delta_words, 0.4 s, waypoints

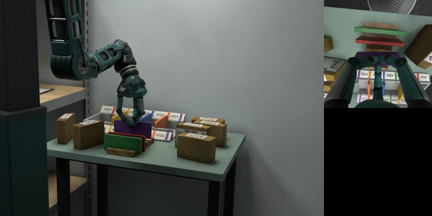R -92 361 1395, 0 100 0, -71 0 70, 5, tips 0 -7 149, 7 4 149, -15 9 152. Base. Camera 455, 1 22 98, 100 -2 0

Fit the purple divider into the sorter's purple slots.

R right 46 up 18 away 52 tipaway 1 ccw 25 close 5t500509494i486492491m521488487 B500500500
